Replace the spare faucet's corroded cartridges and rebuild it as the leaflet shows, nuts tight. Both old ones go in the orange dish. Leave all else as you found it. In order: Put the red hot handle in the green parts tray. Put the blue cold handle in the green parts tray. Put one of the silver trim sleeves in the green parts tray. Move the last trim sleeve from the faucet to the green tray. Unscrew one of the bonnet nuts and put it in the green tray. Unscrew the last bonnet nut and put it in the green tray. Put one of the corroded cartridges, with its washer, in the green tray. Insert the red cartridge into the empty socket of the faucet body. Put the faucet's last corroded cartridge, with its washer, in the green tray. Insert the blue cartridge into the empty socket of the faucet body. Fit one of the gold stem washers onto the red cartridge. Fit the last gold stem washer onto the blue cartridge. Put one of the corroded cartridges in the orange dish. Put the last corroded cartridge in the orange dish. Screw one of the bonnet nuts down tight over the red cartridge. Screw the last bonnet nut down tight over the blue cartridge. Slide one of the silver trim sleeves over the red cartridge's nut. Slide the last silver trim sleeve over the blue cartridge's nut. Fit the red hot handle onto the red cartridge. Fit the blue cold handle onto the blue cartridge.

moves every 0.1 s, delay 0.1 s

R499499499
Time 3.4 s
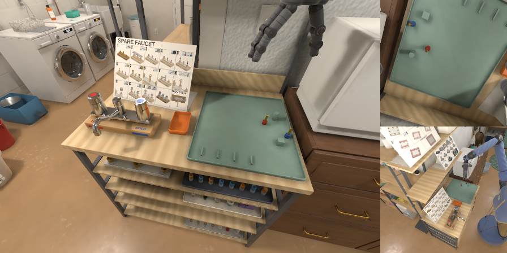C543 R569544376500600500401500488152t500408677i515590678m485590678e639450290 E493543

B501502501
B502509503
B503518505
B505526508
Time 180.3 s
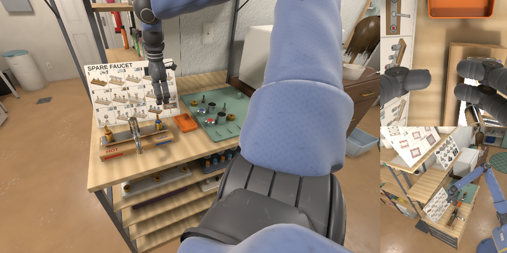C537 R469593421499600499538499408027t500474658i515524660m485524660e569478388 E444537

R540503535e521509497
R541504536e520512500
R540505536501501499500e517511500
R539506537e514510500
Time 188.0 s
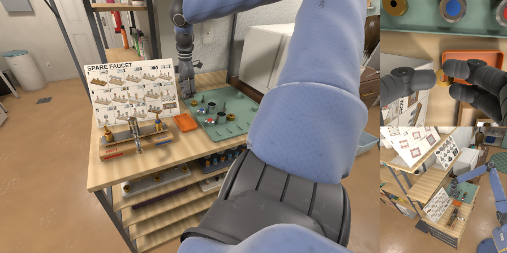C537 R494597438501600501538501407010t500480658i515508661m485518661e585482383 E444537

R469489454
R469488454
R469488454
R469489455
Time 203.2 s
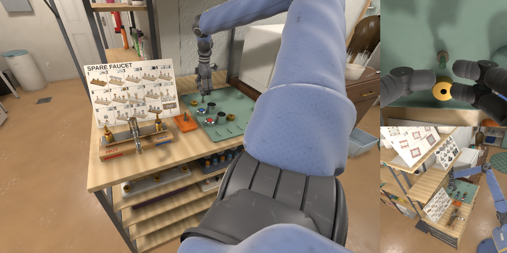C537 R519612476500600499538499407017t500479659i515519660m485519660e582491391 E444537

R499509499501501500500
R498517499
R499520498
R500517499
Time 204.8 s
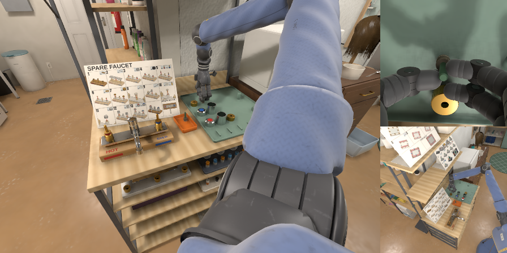C537 R518621476500600500537500407002t500486659i515511661m485510660e582496393 E444537

Rt500502498i500498498m500500499
hold
Ri500497499m500499500
hold
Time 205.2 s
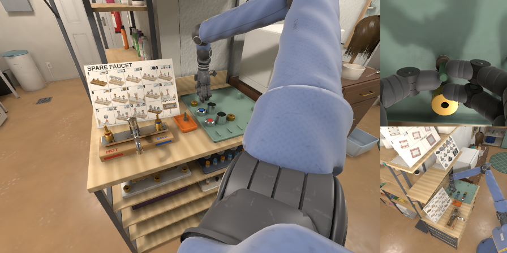C537 R518622476500600500537500407001t500486658i515511660m485509659e582496393 E444537

hold
hold
hold
R501497498
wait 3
R500486498
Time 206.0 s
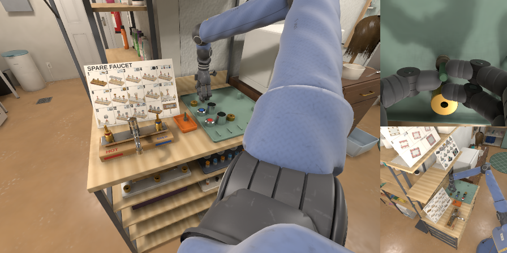C537 R518621476500600500537500407001t500486658i515511660m485508659e583496393 E444537

R500474496
R498471485
R497478472
R495486459
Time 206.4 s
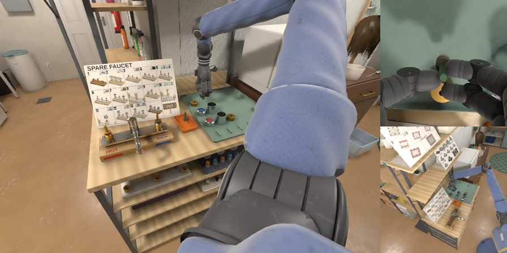C537 R518614474500600500537500407001t500486658i515511660m485508659e584492390 E444537

R492492451
R488495447
R486496446
R483496447
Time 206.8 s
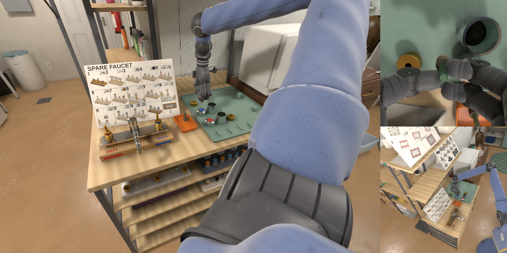C537 R514610455500600501537501407001t500486658i515511660m485508659e593489384 E444537

R480496449
R477497450
R476497452
R474499454
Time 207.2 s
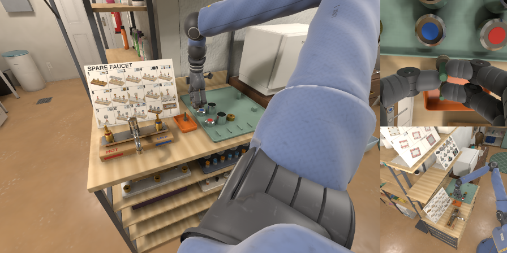C537 R506609433500600501537501407001t500486658i515511660m485508659e597488381 E444537

R474503458
R480509470
R488513482
R495510492
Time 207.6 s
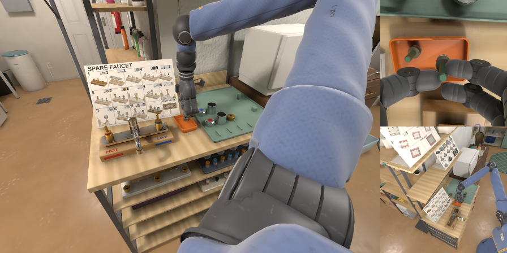C537 R496611417500600501537501407001t500486658i515511660m485508659e594489383 E444537

hold
hold
hold
hold
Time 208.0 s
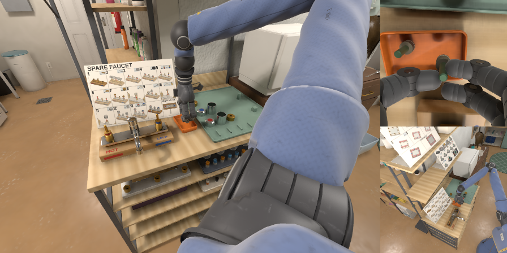C537 R495614415500600500537500407001t500486658i515511660m485508659e593490384 E444537

hold
R499499499
hold
hold
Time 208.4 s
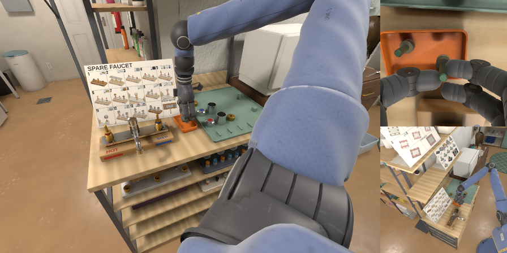C537 R495614415500600500537500407001t500486658i515511660m485508659e593491385 E444537

hold
R501509498
R501519498
R501519499
R501512499
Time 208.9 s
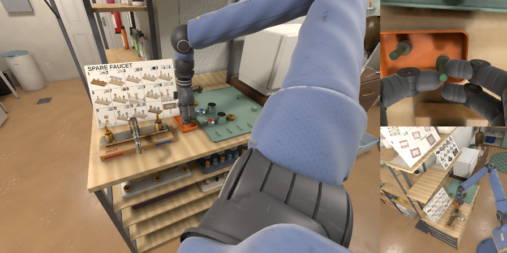C537 R495618415500600500537500407001t500486658i515511660m485508659e593493386 E444537

R501504498500500500500
hold
R500498498
hold
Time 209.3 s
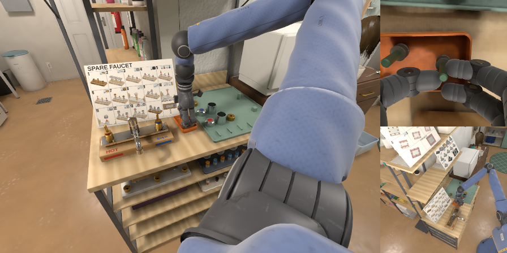C537 R495621415500600500537500407001t500486658i515511660m485508659e593495387 E444537

R500499499t500502500
R500499499t500501500i500499500
R500499499t500499500i500501500m500501500
Rt500497500i500502500m500503500
Rt500496500i500504500m500504500
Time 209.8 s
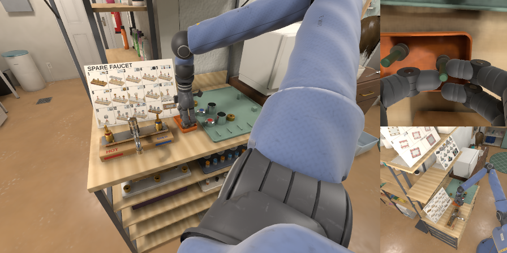C537 R495622415500600500537500407001t500486658i515511661m485508659e593495388 E444537

R500498499t500495500i500505500m500505500
R500494499t500495500i500506500m500508501
R500484498t500497500
R500474498m500505500
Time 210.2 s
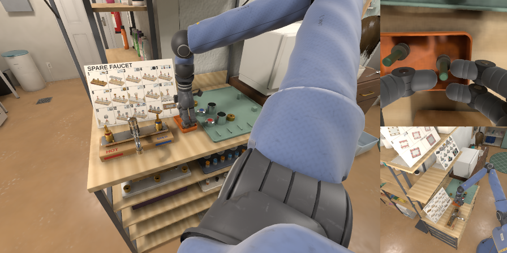C537 R495620415500600500537500407013t500480659i515517660m485515660e593495387 E444537

R500467498e501482488
R500466499m500501500
R500478499
R500491499
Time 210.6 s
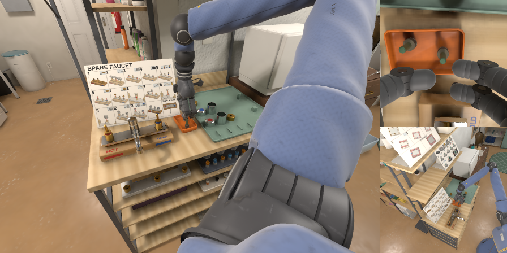C537 R495607415500600500537500407017t500479658i515519661m485519660e594487383 E444537

hold
hold
hold
Rt500492508i500508507m500509507
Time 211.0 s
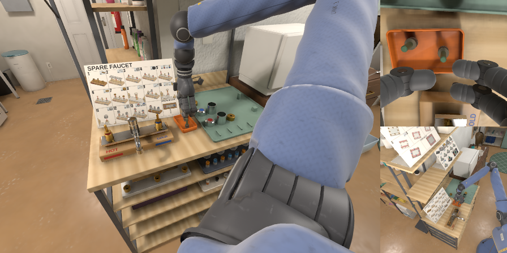C537 R495607415500600500537500407017t500479658i515519661m485519660e594486382 E444537

Rt500472518i500530518m500530518
Rt500446520i500549519m500549519
Rt500444511i500556510m500556511
Rt500457500m500539502
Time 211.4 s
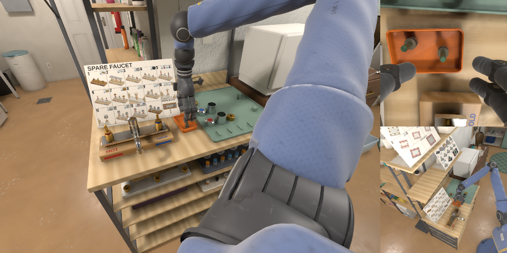C537 R495607415500600500537500407092t500441680i515556680m485556680e594486382 E444537

Rt500477496i500521498m500521498
Ri500512497m500511497
Ri500507498m500507498
Rt500504500i500498499m500498499
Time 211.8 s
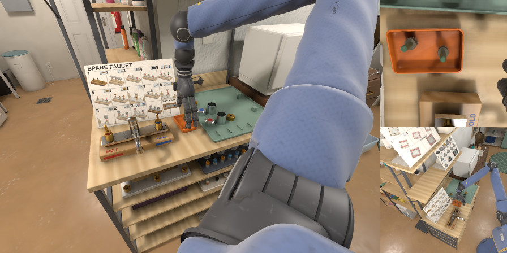C537 R495607415500600500537500407152t500408677i515588679m485588679e594486382 E444537

R500495500t500512500i500488500m500489500
R501492502t500512500i500488500m500488500
R502492506t500510499i500489499m500489499
R503493509t500507499i500489499m500490499
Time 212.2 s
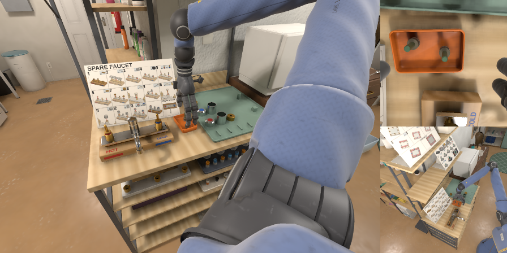C537 R495605416500600500537500407135t500420677i515577678m485577679e594485381 E444537

R503495512t500506500i500488500m500489500
R503497516t500506500i500487500m500488500
R504499518t500507500i500487500m500487500
R505499520t500508500i500487500m500488500
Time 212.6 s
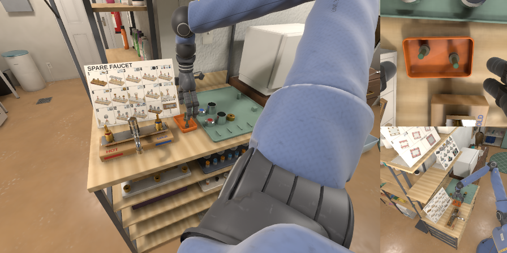C537 R496604423500600499537500407113t500428677i515562678m485564678e593485381 E444537

R505500520t500509500i500487500m500488500
R505501520t500509500i500487500m500488500
R505501521t500509500i500488500m500488500
R504501520t500510500i500488500m500488500
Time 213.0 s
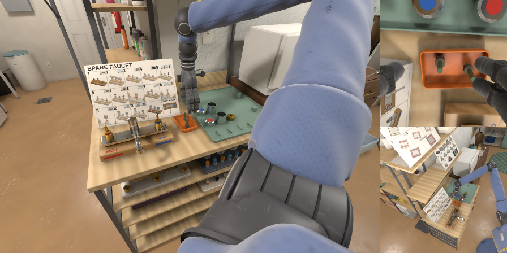C537 R498605432500600499537499407087t500438677i515547678m485549678e591485382 E444537

R504501520t500510500i500488500m500488500
R505501520t500510500i500495500m500490500
R505501520t500511500i500495500m500495500
R505501520t500512500m500496500
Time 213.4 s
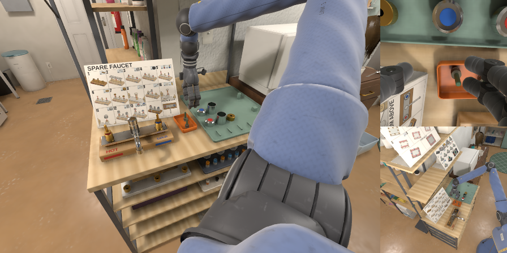C537 R500606441500600499537499407063t500450677i515536678m485536678e589486384 E444537

R504501521t500512500m500498500
R504501521t500502500i500498500m500497500
R505501520t500507498i500493499m500493499
R505500520t500503499i500499500m500499500
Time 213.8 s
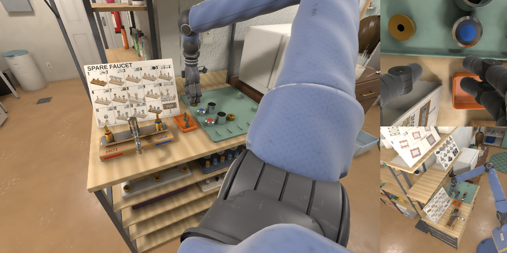C537 R502607451500600499537499407050t500461677i515533678m485533678e586487386 E444537

R505501520t500510498i500495499m500495499
R505501520t500501501i500503501m500503501
R504502520
R504502520
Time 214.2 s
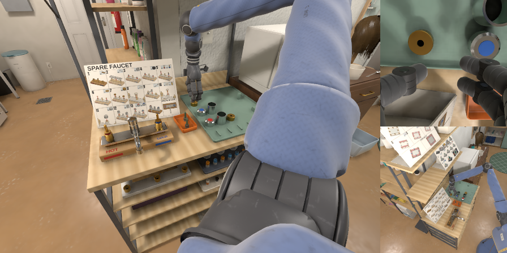C537 R504608459500600499537499407039t500468675i515530677m485530678e582487389 E444537

R504504518i500502500m500502500
R504505516
R503507512
R502508509
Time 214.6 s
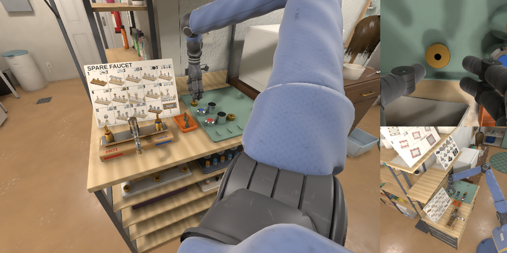C537 R506611468500600499537499407045t500465677i515533678m485533678e579489391 E444537

R502508504
R501506501
R501503499
hold
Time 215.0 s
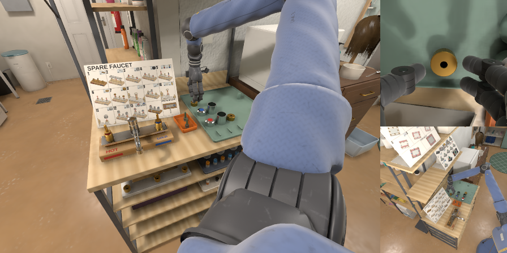C537 R506615470500600499537500407045t500465677i515533678m485533678e577491393 E444537

hold
hold
R500506499
R501514499
R501517499
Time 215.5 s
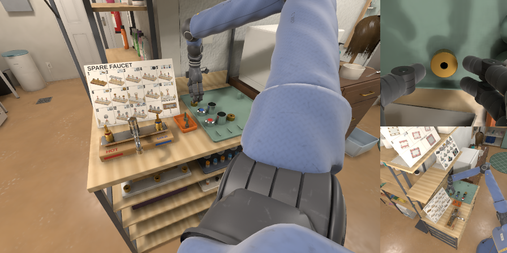C537 R506616471500600500537500407045t500465677i515533678m485533678e577492393 E444537

R500514498
R500508498
hold
hold
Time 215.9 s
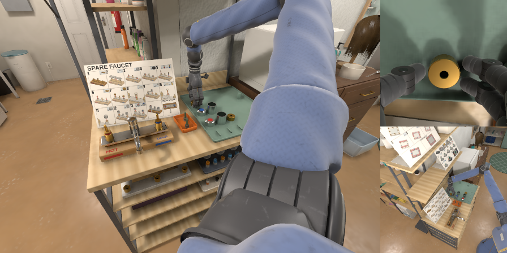C537 R506623470500600500537500407045t500465677i515533678m485533678e577495395 E444537

hold
Rt500504500i500496500m500495500
Rt500505500i500495500
Rt500505500i500495500m500495500
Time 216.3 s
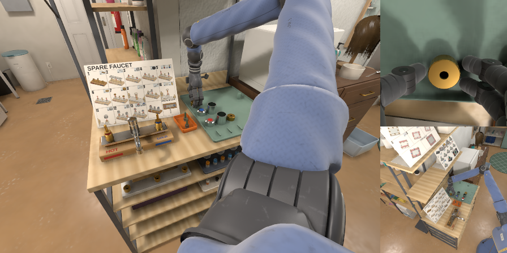C537 R506623471500600500537500407042t500467677i515532678m485531678e578495395 E444537

Rt500505500i500495500m500495500
Rt500505500i500495500m500495500
Rt500501500i500495500m500494500
Rt500503499i500498499m500497499
Rt500509497i500494498m500494498
Rt500516495i500491497m500491497
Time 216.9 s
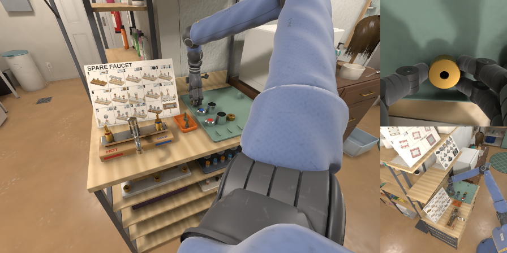C537 R506623471500600500537500407033t500470677i515526678m485526679e578495395 E444537

Rt500516495i500490497m500489497
R501495499500499500500t500516495i500489497m500488496
R501484498500497500500t500515495
R500472496500495500500
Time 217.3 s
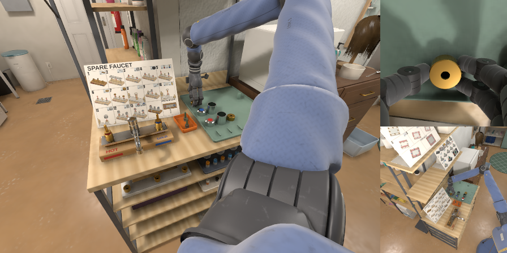C537 R507623471500600500538500407031t500473676i515526678m485526678e578495395 E444537

R498461485500491500500
R496457473500487500500
R491456464500484500500
R486461460500482499500
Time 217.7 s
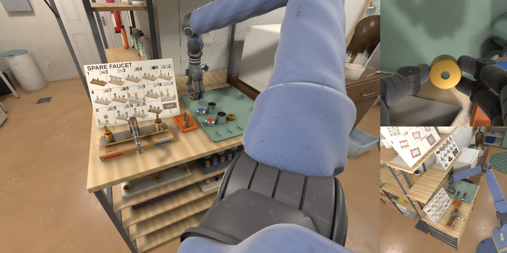C537 R506611467500600500547500412031t500473676i515526678m485526678e580486389 E444537

R480469460500481499500
R476475461499480500500
R473481462499481500500
R471485462499481500500
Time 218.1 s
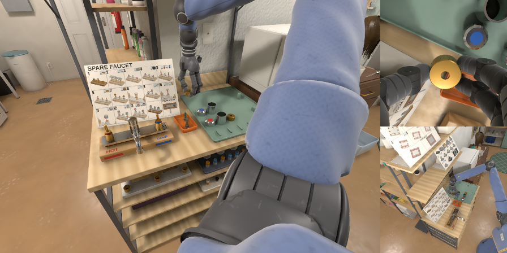C537 R499596451500600501568501427031t500473676i515526678m485526678e580475381 E444537

R471489463499480500500
R470492465499480500500
R469493467499481500500
R469493467499481501500
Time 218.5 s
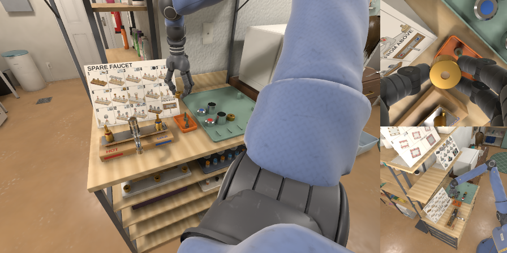C537 R485591434501600501588500453031t500473676i515526678m485526678e575468378 E444537

R469492467499481501500
R468492468499481501500
R467493469500481501500
R467493470500480501500e479494502
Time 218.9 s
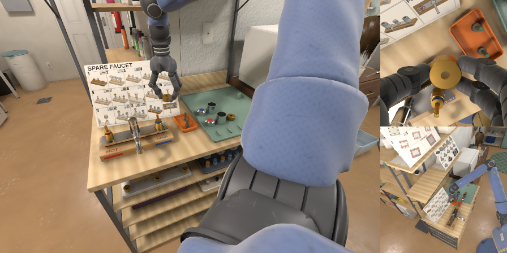C537 R472588421501600500598499480031t500473676i515526678m485526678e567462376 E444537

R467493470499480500500e483505511
R466492470499481500500e481505511
R465493470499481501500e480506511
R463492468500481501500e478505511
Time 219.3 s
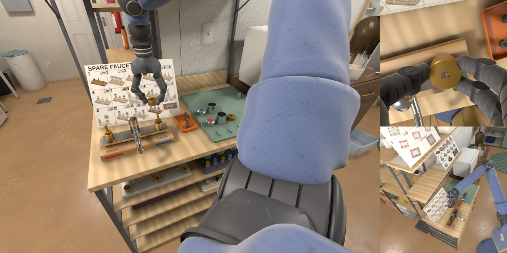C537 R458586408501600500600499509031t500473676i515526678m485526678e558461378 E444537

R462495467500481501500e475509514
R461496467499481501500e471508513
R458498466499481500500e467510514
R457498466500482500500e463511514
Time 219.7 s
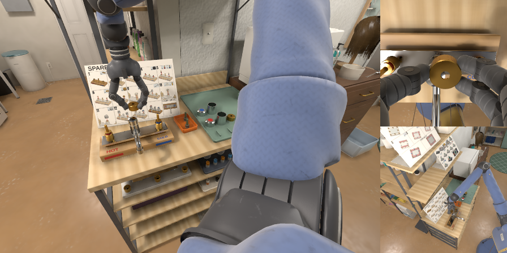C537 R441584395501600501593499537031t500473676i515526678m485526678e546462382 E444537

R458501467500484501500e463516516
R461505470499486501500e464512512
R474512479499490501500e473510508
R486515488499493501500e485515511
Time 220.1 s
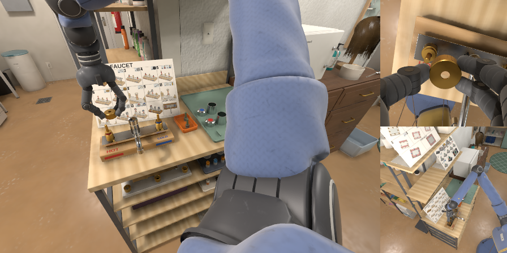C537 R426585383501600501582499557030t500473676i515526678m485526678e529465386 E444537

R496510495e496515512
hold
R501498498
hold
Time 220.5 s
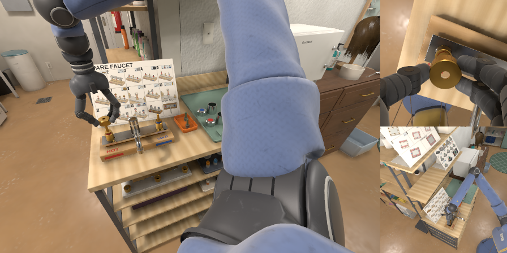C537 R420590379500600500577500563030t500473676i515526678m485526678e525469389 E444537

hold
hold
R500499499
R499500499
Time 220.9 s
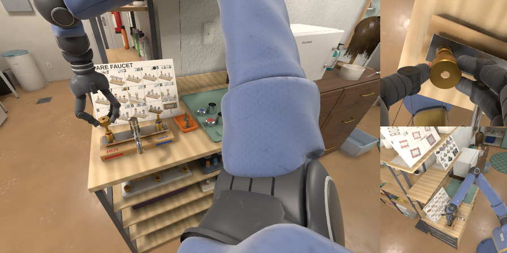C537 R420590379500600500577500563030t500473676i515526678m485526678e525469389 E444537

R499501498
R500503498
R500504498
R500504499
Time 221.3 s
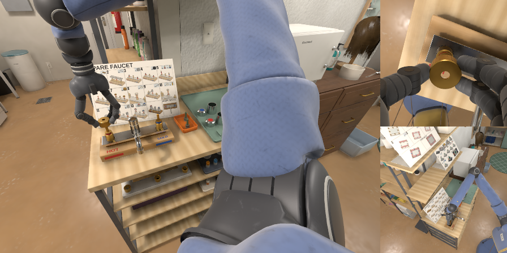C537 R420591379500600500577500563030t500473676i515526678m485526678e524469389 E444537

R500503499
R501503498
R501504498
R500504499
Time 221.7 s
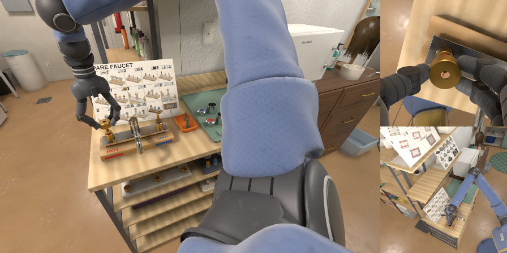C537 R420593378500600500577500563030t500473676i515526678m485526678e524470390 E444537

R500504499
R500503498
R501503498
R501504499
